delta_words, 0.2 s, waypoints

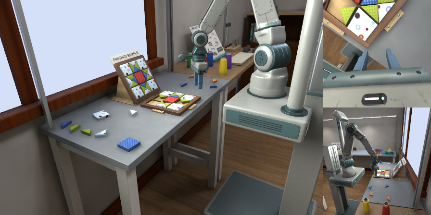R 167 391 1121, -1 100 -1, -20 1 98, 43. Base. Camera 1300, -2 41 91, 100 4 0

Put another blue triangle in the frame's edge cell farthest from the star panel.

R right 40 away 50 ccw 16 B500500500
